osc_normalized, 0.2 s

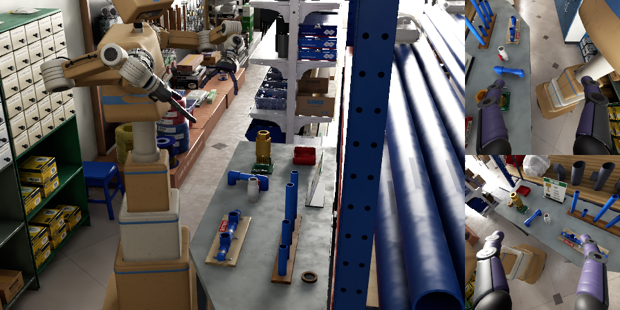R 192 -437 1297, 64 39 -67, 32 -92 -23, 126, tips 0 -74 146, 0 74 147. L 322 52 1207, -31 -70 -65, -95 30 13, 126, tips 0 75 146, 0 -74 147. Base. Camera 247 -2166 1899, 5 91 -41, 100 -6 -1

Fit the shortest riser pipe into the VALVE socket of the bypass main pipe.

[0.000, 0.023, 0.008, 0.000, 0.000, 0.000, -1.00, 0.000, 0.000, 0.000, 0.000, 0.000, 0.000, 0.000, 0.020, -0.001, 0.000, 0.000, 0.000, -1.00, 0.000, 0.000, 0.000, 0.000, 0.000, 0.000, 0.000, -0.054, -0.012]
